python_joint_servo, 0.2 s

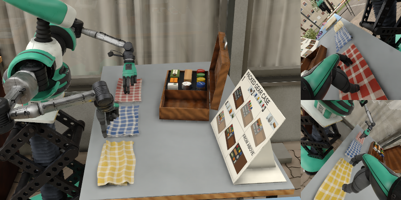R joints 99 104 -86 122 128 -82 -74, 311 -334 984, 2 0 -100, -1 100 0, 69, tips 15 5 125, 24 89 125, 6 89 125, -10 40 66, -21 39 59. L joints 42 86 -53 108 120 -65 -84, 371 315 835, -1 -1 -100, 2 100 -1, 70, tips 14 -4 125, 24 -89 126, 6 -89 125, -10 -40 66, -22 -39 60. Torso joints 234. Base. Camera 458 -1510 1702, 2 89 -46, 100 -4 -3
right.servo_j([1.728, 1.823, -1.504, 2.137, 2.227, -1.439, -1.287])
right.gripper.move(0.069)
right.move_thumb(0.015, 0.005, 0.125)
right.move_index(0.024, 0.089, 0.125)
right.move_middle(0.006, 0.089, 0.125)
right.move_ring(-0.010, 0.040, 0.066)
right.move_little(-0.021, 0.039, 0.059)
left.servo_j([0.740, 1.505, -0.927, 1.884, 2.100, -1.131, -1.463])
left.gripper.move(0.070)
left.move_thumb(0.014, -0.004, 0.125)
left.move_index(0.024, -0.089, 0.126)
left.move_middle(0.006, -0.089, 0.125)
left.move_ring(-0.010, -0.040, 0.066)
left.move_little(-0.022, -0.039, 0.060)
torso.move(0.234)
base.move(0.000, 0.000, 0.000)

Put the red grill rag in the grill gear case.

right.servo_j([1.728, 1.821, -1.503, 2.137, 2.227, -1.439, -1.285])
right.gripper.move(0.070)
right.move_thumb(0.015, 0.005, 0.124)
left.servo_j([0.737, 1.501, -0.929, 1.877, 2.101, -1.130, -1.469])
left.gripper.move(0.065)
left.move_thumb(0.015, -0.008, 0.125)
left.move_index(0.024, -0.085, 0.126)
left.move_middle(0.007, -0.084, 0.125)
